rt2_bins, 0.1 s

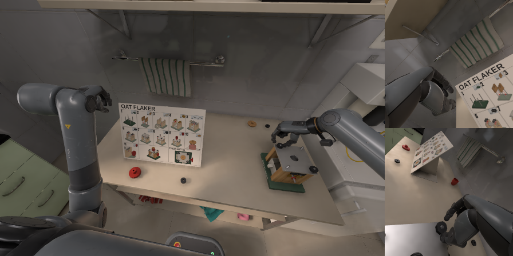R 563 -324 157, 0 0 -100, 57 82 1, 16, tips 15 20 124, 25 62 124, 6 44 74, -13 40 66. L 500 420 317, 32 10 -94, -91 -24 -34, 14, tips 16 -31 123, 25 -62 124, 6 -62 124, -13 -40 66. Base. Camera 129 11 649, 68 11 -73, 16 -99 0

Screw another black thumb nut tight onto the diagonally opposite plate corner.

0 124 130 128 128 128 128 248 128 128 128 128 129 128 128 128 128 128 128 128 128 128 128 128 128 128 217 128 128 128 128 128 128 128 128 128 128 128 128 128 128 128
